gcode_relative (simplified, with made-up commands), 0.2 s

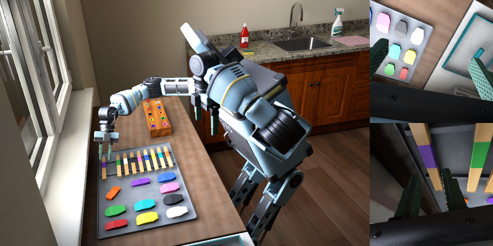R 659 -234 62, 30 42 -85, -95 17 -26, 29. L 353 238 385, 0 0 -100, 0 100 0, 110. Base. Camera 769 1112 903, -32 -82 -47, -92 39 -6

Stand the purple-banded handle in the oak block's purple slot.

T1 G91 G1 X2.9 Y7.3 Z-7.8 A-0.1 B-0.5 C0.5 S28.8
